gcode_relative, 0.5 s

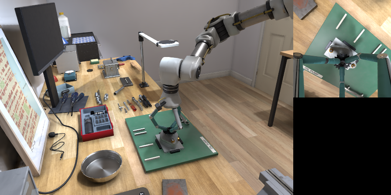R 523 -339 57, 1 -3 -100, 7 -100 3, 17, tips 0 -13 166, 13 8 167, -14 8 167. Base. Camera 834 381 605, -26 -86 -43, -95 32 -5

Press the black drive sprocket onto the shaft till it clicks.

G91 G1 X-0.7 Y0.0 Z-12.1 A0.0 B0.0 C-0.6 S1.6
M100 (thumb) 0.0 0.0 1.2
M100 (index) -1.0 0.3 -0.1
M100 (middle) 1.9 1.0 -1.0
